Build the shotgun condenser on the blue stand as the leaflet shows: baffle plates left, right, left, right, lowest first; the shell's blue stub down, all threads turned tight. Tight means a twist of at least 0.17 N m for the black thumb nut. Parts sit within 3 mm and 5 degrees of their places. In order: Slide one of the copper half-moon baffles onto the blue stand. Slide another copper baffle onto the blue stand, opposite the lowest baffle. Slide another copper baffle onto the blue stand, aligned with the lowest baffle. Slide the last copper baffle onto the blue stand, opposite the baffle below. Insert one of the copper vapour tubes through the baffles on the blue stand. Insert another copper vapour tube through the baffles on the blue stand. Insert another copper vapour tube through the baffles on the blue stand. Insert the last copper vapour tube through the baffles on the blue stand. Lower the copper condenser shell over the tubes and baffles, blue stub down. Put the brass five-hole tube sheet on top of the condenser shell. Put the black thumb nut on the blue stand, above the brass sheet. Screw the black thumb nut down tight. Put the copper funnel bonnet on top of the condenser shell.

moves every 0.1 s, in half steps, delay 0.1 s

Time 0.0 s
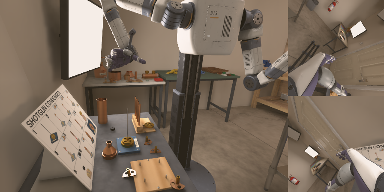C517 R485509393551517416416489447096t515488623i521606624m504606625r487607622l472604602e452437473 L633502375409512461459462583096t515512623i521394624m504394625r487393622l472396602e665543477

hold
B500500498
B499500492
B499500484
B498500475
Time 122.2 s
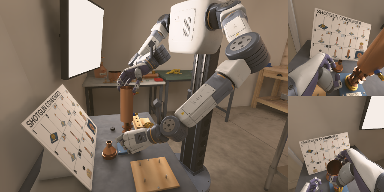C517 R482541413478576439406500533051t515515624i521580625m504580625r487574622l473576610e490524510 L485588390471564571592500539012t518472607i518434608m506457574r490460566l479461559e577500375

hold
R503498500502496499500
R503498500503494498500
hold
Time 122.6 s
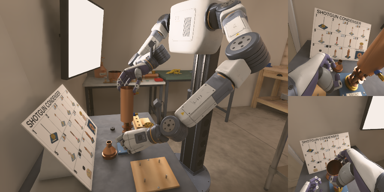C517 R482541413480577439405500531051t515515624i521580625m504580625r487574622l473576610e490524510 L485588390471564571592500539012t518472607i518434608m506457574r490460566l479461559e577500375

hold
hold
hold
hold
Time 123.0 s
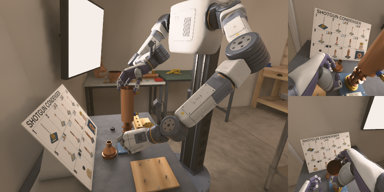C517 R482541413481577439405500531051t515515624i521580625m504580625r487574622l473576610e490524511 L485588390471564571592500538012t518472607i518434608m506457574r490460566l479461559e577500375

hold
hold
R503502500
R503508500
R501514502499500498500
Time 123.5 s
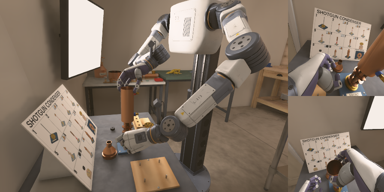C517 R482542413481577439405500531051t515515624i521580625m504580625r487574622l473576610e490524511 L485588390471564571592500539012t518472607i518434608m506457574r490460566l479461559e577500375

R500512500
R500508500
hold
hold
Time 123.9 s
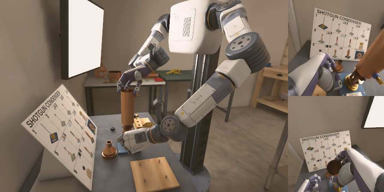C517 R482544413481577439405501531051t515515624i521580625m504580625r487574622l473576610e491525511 L484588390471564571592500539012t518472607i518434608m506457574r490460566l479461559e577500375

hold
R500512503
R500528503498500501500
R501542502
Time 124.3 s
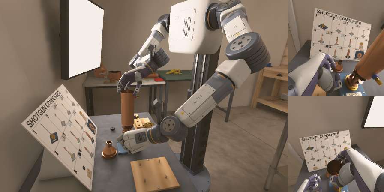C517 R482547413481577439405501531051t515515624i521580625m504580625r487574622l473576610e491526512 L485588390471564571592500539012t518472607i518434608m506457574r490460566l479461559e577500375

R503544500e505508506
R500544500
R498542501
R501544502
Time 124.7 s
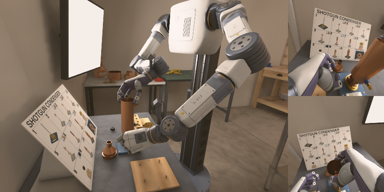C517 R482555413481576438405501531051t515515624i521580625m504580625r487574622l473576610e492528513 L485588390471564571592500538012t518472607i518434608m506457574r490460566l479461559e577500375

R501544502
R501538502
R501534502e504502502
R503526500
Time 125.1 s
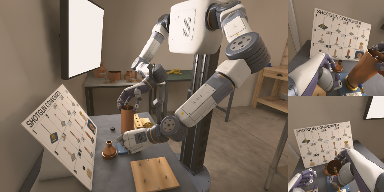C517 R482564413481576438405501531051t515515624i521580625m504580625r487574622l473576610e495530515 L485588390471564571592500539012t518472607i518434608m506457574r490460566l479461559e577500375

R500518500
R500514500
R500516503
hold
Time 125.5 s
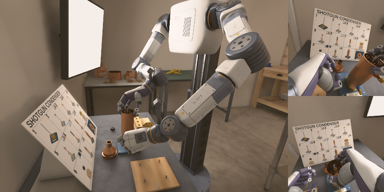C517 R482569413481576438405501531051t515515624i521580625m504580625r487574622l473576610e496530515 L485588390471564571592500539012t518472607i518434608m506457574r490460566l479461559e577500375

R500500500
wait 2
R500500500t502519497i500489499m500494499r500499500
Rt501500500i500499500m500499500r500499500
Rt500498500i500502500m500502500r500502500l500502500
Rt500497500i500504500m500504500r500505500l500505500
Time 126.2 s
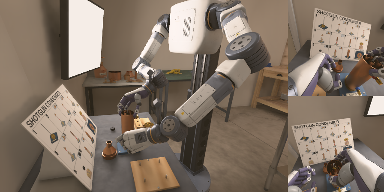C517 R482570413481576438405501531054t515512625i521581626m504581626r487574622l473576610e496530515 L485588390471564571592500539012t518472607i518434608m506457574r490460566l479461559e577500375

Rt500490500i500510500m500511500r500513500l500512500
Rt500486500i500513500m500512500r500517500l500515498
Rt500491500i500507500m500506500
Rt500498500i500501500l500505498
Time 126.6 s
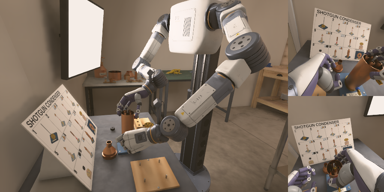C517 R482570413481576438405501531077t515501625i521593626m504592626r487589622l473590609e496530515 L485588390471564571592500539012t518472607i518434608m506457574r490460566l479461559e577500375

hold
Rt500502500
Rl500499501
hold
Rl500500501
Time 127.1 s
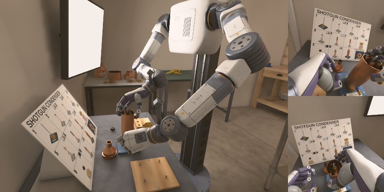C517 R482570413481576438405501531075t515502625i521592626m504592626r487593622l472593608e496530515 L485588390471564571592500539012t518472607i518434608m506457574r490460566l479461559e577500375

Rl500501500
hold
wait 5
R503486510
R507472522
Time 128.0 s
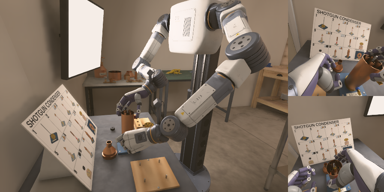C517 R482569413481576438405501531075t515502625i521592626m504592626r487593622l472593608e496531516 L485588390471564571592500539012t518472607i518434608m506457574r490460566l479461559e577500375

R510460530
R509458533
R509462528e483498517
R505472521
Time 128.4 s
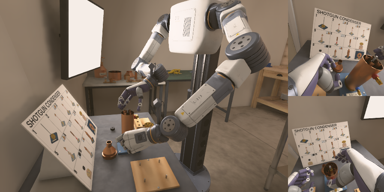C517 R484561419481576438405501531075t515502625i521592626m504592626r487593622l472593608e493531520 L485588390471564571592500538012t518472607i518434608m506457574r490460566l479461559e577500375

R504484509
hold
hold
hold
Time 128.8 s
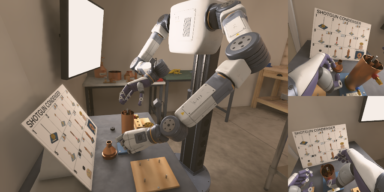C517 R485558421481576438405501531075t515502625i521592626m504592626r487593622l472593608e492531521 L485588390471564571592500538012t518472607i518434608m506457574r490460566l479461559e577500375

Ri500501500
Rt500497500i501504500m500502500r500492499l500499501
Rt500492500i501509500m501507500r501468490l502481503
Rt500488499i502508500m502512500r502451467l506454492
Rt500490498i502509498m502512499r503460451l507448465
Rr502482461l504471453
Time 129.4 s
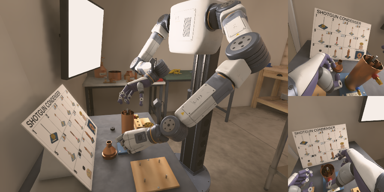C517 R485559421481576438405501531095t515492624i523602626m505602626r489548599l477556606e492531521 L485588390471564571592500539012t518472607i518434608m506457574r490460566l479461559e577500375

Rl500493465
Rm500501500l499502485
Rt500499500i500503499r500500496l500501494
Rl501500497
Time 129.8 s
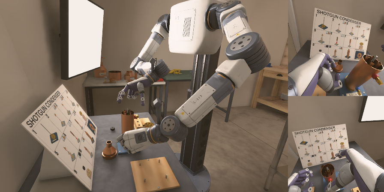C517 R485558421481576438405501531096t515488623i524603625m506607625r490540570l478539562e492531521 L485588390471564571592500539012t518472607i518434608m506457574r490460566l479461559e577500375

hold
hold
R507512512507488502500t500512501i500488500m500487500
R513526525515474507500
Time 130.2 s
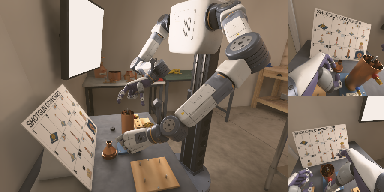C517 R485559421481577438405501530096t515488623i524604625m506606625r490540567l479539559e492531522 L485588390471564571592500539012t518472607i518434608m506457574r490460566l479461559e577500375

R522540536522460509500t500513501i500489500m500488500
R526548543526452511500t500503500i501500500m500499500e462486553
R529554546527446513500t501511501i500495501m500494500r500501498l500500499e459480552
R530556545527446513500t500505500i500495500r500501499l500500501e461478548
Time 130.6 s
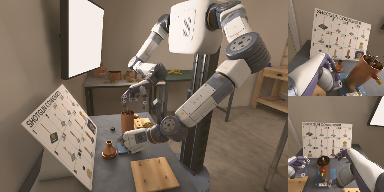C517 R490568429492585448400491500077t515501624i524592625m506593625r490540567l479539559e485528532 L485588390471564571592500539012t518472607i518434608m506457574r490460566l479461559e577500375

R532556546528446511500t500504500i500496500l500500501e466480542
R532554546528446511500t500501500i500500499e468478534
R532554546528446511500t501516499i499493500m500491499r500500498l500500498e469476528
R533554545527446513500t500499500i500499500m500499500r500499500l500500499e473476520
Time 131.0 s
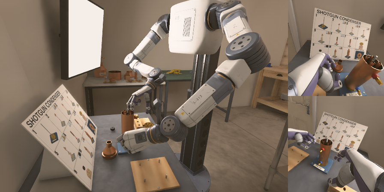C517 R497580440501594465410486460065t515508625i524587625m506588625r490541566l479539560e478524539 L485588390471564571592500538012t518472607i518434608m506457574r490460566l479461559e577500375

R533556545528446511500t500496499r500500501e477476512
R533556545528446511500t499492500l500500501e476476505
R531552542526448511500e480478497
R531550539524452509500e484482492
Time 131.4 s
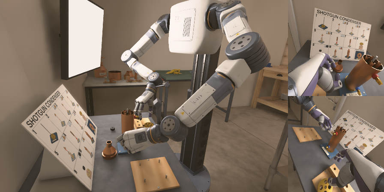C517 R504591450503599485433490426064t515507624i524586625m506587625r490540566l479539559e474519541 L485588390471564571592500538012t518472607i518434608m506457574r490460566l479461559e577500375

R525540531520462507500e489486488
R518528524515474507500
R508514511508486504500
hold
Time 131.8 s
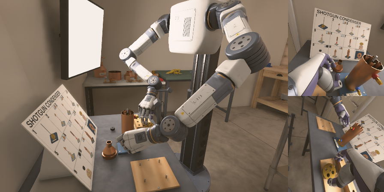C517 R509599457499600498454498411065t515507625i524586625m506587625r490541566l478539560e472517539 L485588390471564571592500539012t518472607i518434608m506457574r490460566l479461559e577500375

R500500500
hold
hold
R502514499498500501500
R502526499497500502500
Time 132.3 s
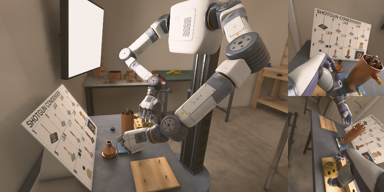C517 R509600456498600498455498411065t515507625i524586625m506587625r490541566l478539560e473518539 L485588390471564571592500539012t518472607i518434608m506457574r490460566l479461559e577500375

R502532499
R499526498
R500516500
hold
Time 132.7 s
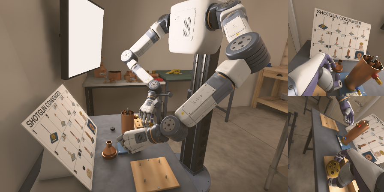C517 R509605456498600497455496411065t515507625i524586625m506587625r490541566l478539560e475521539 L485588390471564571592500539012t518472607i518434608m506457574r490460566l479461559e577500375

hold
hold
Rt500505500i500495500m500495500
hold
Rt500505500i500495500m500495500
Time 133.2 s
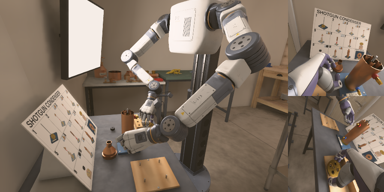C517 R509605456498600497455496411058t515510625i524583625m506583625r490541566l478539560e475521539 L485588390471564571592500539012t518472607i518434608m506457574r490460566l479461559e577500375

Rt500504500i500495500m500495500
Rt500504500i500495500m500501500
Rt500503500i500498500m500499500
Rt501512499i499495500m500495499r500500498l501500498
R500500500t502520497i499491499m500490498r500500497
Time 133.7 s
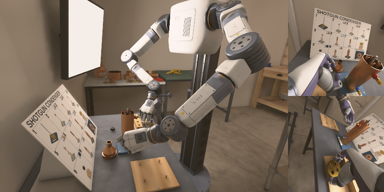C517 R509605456498600497455496411054t515512625i524580626m506582625r490541566l478539560e475521539 L485588390471564571592500539012t518472607i518434608m506457574r490460566l479461559e577500375

Rt502521497i499489499m499490498l501500497
R500498500t502521496i499486498m499488498r500500497
Rr500500497l501500497
R500498500i499486498r500500497
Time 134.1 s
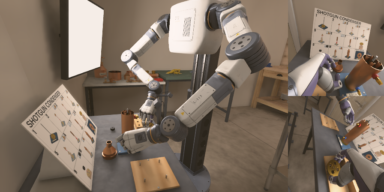C517 R509605456498600497455496411050t515515624i524580626m506580625r490540562l479539556e475521539 L485588390471564571592500539012t518472607i518434608m506457574r490460566l479461559e577500375

R500494500r500500497l500500498
R500490500r500500497l500500498
R498488501
Rt502522496m500490498r499501498l500501498e494494499
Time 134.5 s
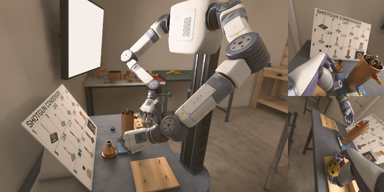C517 R509604456498600497455497411050t515515624i524580626m506579625r491540559l479539554e475520539 L485588390471564571592500539012t518472607i518434608m506457574r490460566l479461559e577500375

hold
hold
R503476500r500501499l500501499
R500452497
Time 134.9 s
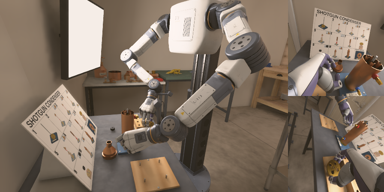C517 R509603456498600497455497411050t515514624i524580626m506579625r490541557l479540552e474519539 L485588390471564571592500539012t518472607i518434608m506457574r490460566l479461559e577500375

R489436481e476470491
R477432465500502500500i498487498r500501499l500501500e472464476
R466424448500504500500e471460464
R462422439502506499500e475458459
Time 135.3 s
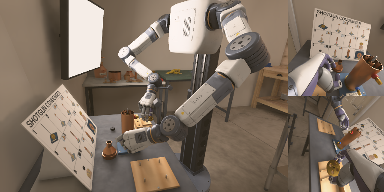C517 R507592453498600497454496411050t515514624i524580625m506579625r490542556l478541551e470514537 L485588390471564571592500539012t518472607i518434608m506457574r490460566l479461559e577500375

R460418432502506499500e477454455
R460420432502506499500e480454455
R459418434500506500500e481452454
R460418435500506500500e484450455
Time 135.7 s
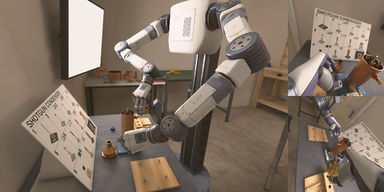C517 R498573438498600498450498413050t515514624i524580625m506579625r490542556l478542551e464503526 L485588390471564571592500538012t518472607i518434608m506457574r490460566l479461559e577500375

R459418434500506500500e487450455
R457424432500506500500e492454456
R457450428500506500500e502466452
R455482426500506500500
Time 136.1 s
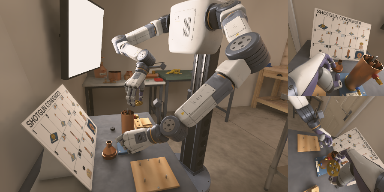C517 R490559426499600498447498415050t515514624i524580625m506579625r490542556l478542551e462495519 L485588390471564571592500538012t518472607i518434608m506457574r490460566l479461559e577500375

R463508440
R472518459500502500500
R486514481
hold
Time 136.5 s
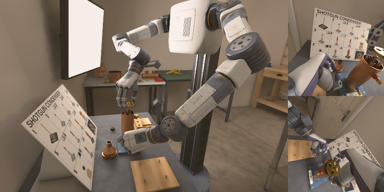C517 R482559413499600499444499417050t515514624i524580625m506579625r490542556l478542551e466494510 L485588390471564571592500539012t518472607i518434608m506457574r490460566l479461559e577500375

R500500500
hold
hold
hold
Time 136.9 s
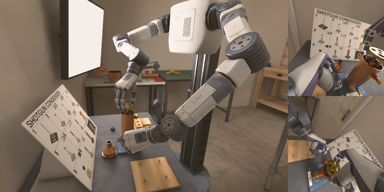C517 R482559412499600499444498417050t515514624i524580625m506579625r490542556l478542551e466494510 L485588390471564571592500539012t518472607i518434608m506457574r490460566l479461559e577500375

R500504503500500503500
R498506504498500504500
R498506504
hold
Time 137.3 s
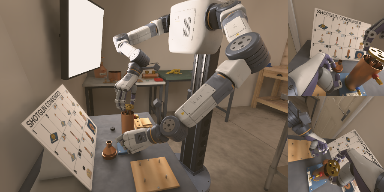C517 R482560413497600498444496417050t515514624i524580625m506579625r490542556l478542551e466495511 L485588390471564571592500539012t518472607i518434608m506457574r490460566l479461559e577500375

R500500500
hold
hold
R500502500
R500506500
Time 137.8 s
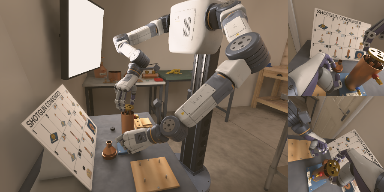C517 R482560413497600498444496417050t515514624i524580625m506579625r490542556l478542551e466495511 L485588390471564571592500538012t518472607i518434608m506457574r490460566l479461559e577500375

R502510499
R502508499
R500506500
hold
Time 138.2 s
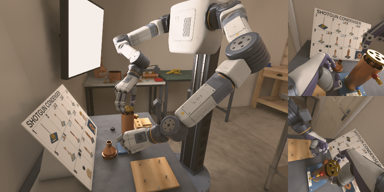C517 R482562413497600498444496417050t515514624i524580625m506579625r490542556l478542551e466496510 L485588390471564571592500538012t518472607i518434608m506457574r490460566l479461559e577500375

hold
hold
R500504500
R500510500
hold
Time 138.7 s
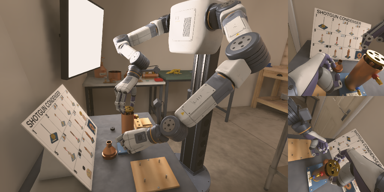C517 R482563413497600498444496417050t515514624i524580625m506579625r490542556l478542551e467497510 L485588390471564571592500539012t518472607i518434608m506457574r490460566l479461559e577500375

hold
hold
R500504500
R500508500
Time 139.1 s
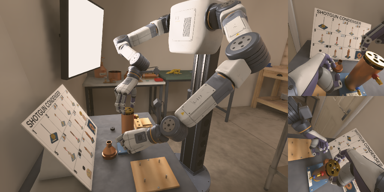C517 R482564413497600498444496417050t515514624i524580625m506579625r490542556l478542551e467497510 L485588390471564571592500539012t518472607i518434608m506457574r490460566l479461559e577500375

R500510500
R500508500
R500506500
hold
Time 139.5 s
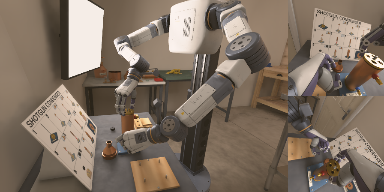C517 R482566413497600498444496417050t515514624i524580625m506578625r490542556l478542551e467498510 L485588390471564571592500539012t518472607i518434608m506457574r490460566l479461559e577500375

hold
Rt502517498i499490499m500493499
Rt501506500i500497500m500498500
Rt500499500i500501500m500501500
Rt500497500i500503500m500503500
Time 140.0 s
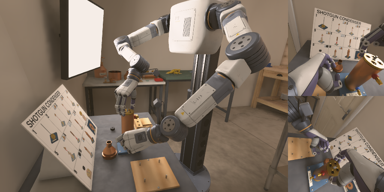C517 R482566413497600498444496417052t515513625i524580626m506579625r490542556l478542551e467498510 L485588390471564571592500539012t518472607i518434608m506457574r490460566l479461559e577500375

Rt500496500i500505500m500505500
Rt500493500i500508500m500508500r500500503l501498502
Rt500495500i500505500m500506500r500499504l500499503
Rr500500505l500498505
